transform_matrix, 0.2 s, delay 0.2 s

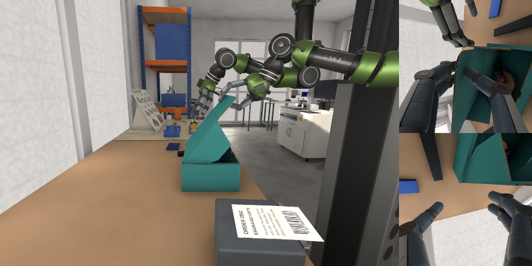R 479 -300 183, 52 26 -81, 2 95 32, 75, tips 0 -47 145, 12 46 147, -12 46 147. L 429 -183 231, 76 -49 -43, -41 16 -90, 0, tips 0 3 142, 12 -12 145, -12 -10 146. Base. Camera 769 383 271, -39 -89 -22, -92 40 1
right matrix: -0.855 0.022 0.518 0.479 0.183 0.947 0.263 -0.300 -0.485 0.320 -0.814 0.183; gripper: 0.075; thumb: 0.000 -0.047 0.145; index: 0.012 0.046 0.147; middle: -0.012 0.046 0.147
left matrix: -0.507 -0.405 0.761 0.429 -0.859 0.162 -0.485 -0.183 0.073 -0.900 -0.431 0.231; gripper: 0.000; thumb: 0.000 0.003 0.142; index: 0.012 -0.012 0.145; middle: -0.012 -0.010 0.146
base: 0.000 0.000 0.000

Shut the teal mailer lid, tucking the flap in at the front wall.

right matrix: -0.971 -0.090 0.222 0.554 0.092 0.717 0.691 -0.255 -0.222 0.691 -0.688 0.143; gripper: 0.076
left matrix: -0.506 -0.405 0.761 0.430 -0.859 0.163 -0.485 -0.183 0.073 -0.900 -0.430 0.230; thumb: 0.000 -0.013 0.132; index: 0.012 0.003 0.139; middle: -0.012 0.007 0.137
